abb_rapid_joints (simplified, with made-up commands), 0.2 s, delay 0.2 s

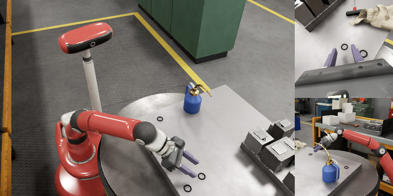R joints -5 31 42 48 -8 54 164, 654 368 944, 51 62 -59, 77 -64 0, 44. Torso joints 193. Camera 1022 37 1706, -68 28 -67, 39 92 0
MoveAbsJ [-5.2,30.7,42.3,48.4,-7.5,54.2,164.0], v10, fine, tool0;
g_MoveTo 44.4;
Set_torso [192.7];

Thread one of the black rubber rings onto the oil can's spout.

MoveAbsJ [-7.5,32.8,41.3,46.2,-8.7,54.0,164.4], v60, fine, tool0;
